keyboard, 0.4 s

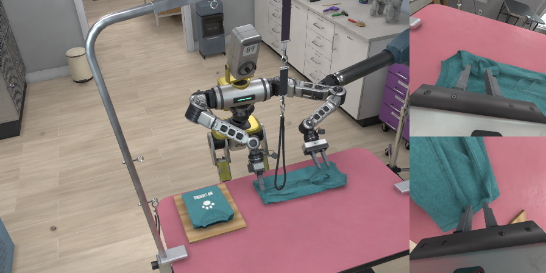R 161 1254 1379, 14 87 -48, 4 -48 -87, 24. L 452 1221 1465, 23 50 -84, -96 -1 -26, 33. Base. Camera 2189, -4 57 82, 100 8 0

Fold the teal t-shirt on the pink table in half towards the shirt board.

R> a5 r32 w18 i3 e3 l2 z5 L> d1 r27 w5 i9 j2
